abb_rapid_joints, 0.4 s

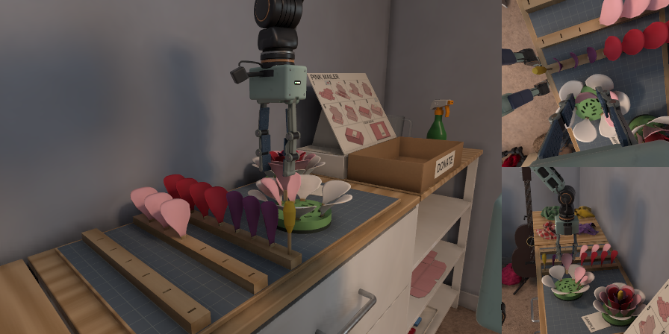R joints 18 31 5 108 -1 41 -103, 483 -109 957, 0 4 -100, 100 -2 0, 50. Torso joints 415. Base. Camera 75 369 1108, 69 -68 -25, -71 -70 -3
MoveAbsJ [18.4,31.3,4.7,108.2,-0.6,41.4,-102.9], vmax, fine, tool0;
g_MoveTo 50.2;
Set_torso [415.4];
Set_base [0.0,0.0,0.0];

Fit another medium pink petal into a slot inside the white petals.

MoveAbsJ [18.3,33.9,4.5,108.7,-1.5,38.3,-103.2], vmax, fine, tool0;
g_MoveTo 49.3;
Set_base [-0.1,0.0,0.0];
